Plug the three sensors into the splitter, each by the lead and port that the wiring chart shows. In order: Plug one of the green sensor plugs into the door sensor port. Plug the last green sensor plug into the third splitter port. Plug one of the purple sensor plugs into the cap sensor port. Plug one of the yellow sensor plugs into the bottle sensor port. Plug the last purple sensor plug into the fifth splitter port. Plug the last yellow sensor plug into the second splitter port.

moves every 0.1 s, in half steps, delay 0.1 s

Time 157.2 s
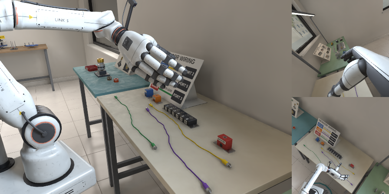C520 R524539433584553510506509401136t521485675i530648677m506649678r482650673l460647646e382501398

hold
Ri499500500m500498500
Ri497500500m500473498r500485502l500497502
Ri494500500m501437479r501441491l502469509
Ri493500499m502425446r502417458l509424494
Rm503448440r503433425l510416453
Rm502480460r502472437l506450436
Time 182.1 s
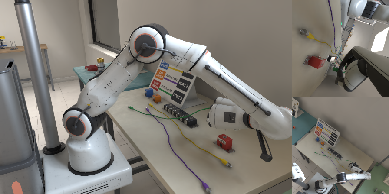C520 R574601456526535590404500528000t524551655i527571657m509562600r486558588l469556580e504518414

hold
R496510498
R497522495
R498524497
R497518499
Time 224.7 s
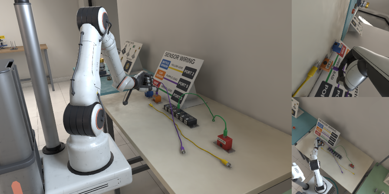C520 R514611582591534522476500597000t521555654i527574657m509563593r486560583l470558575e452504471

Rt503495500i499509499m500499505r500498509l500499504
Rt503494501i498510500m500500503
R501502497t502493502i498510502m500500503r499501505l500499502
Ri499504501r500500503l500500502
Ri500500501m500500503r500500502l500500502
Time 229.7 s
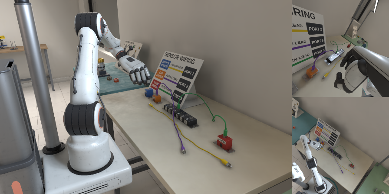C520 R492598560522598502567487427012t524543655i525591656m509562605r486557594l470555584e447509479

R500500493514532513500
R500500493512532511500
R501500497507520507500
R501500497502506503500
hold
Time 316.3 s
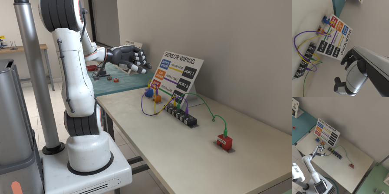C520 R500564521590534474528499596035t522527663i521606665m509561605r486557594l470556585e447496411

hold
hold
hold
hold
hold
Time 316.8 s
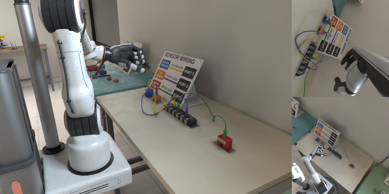C520 R500563521590534473529500596035t522527663i521606665m509561605r486557594l470556585e447496410

hold
hold
hold
hold
hold
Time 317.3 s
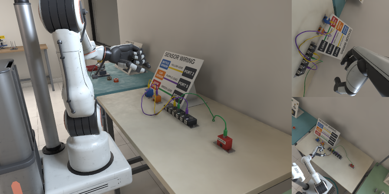C520 R500563521590534473529500596035t522527663i521606665m509561605r486557594l470556585e447496410

hold
hold
hold
hold
hold
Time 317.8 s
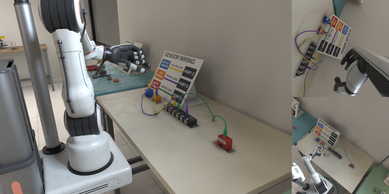C520 R500563521590534473529500596035t522527663i521606665m509561605r486557594l470556585e447496410

done
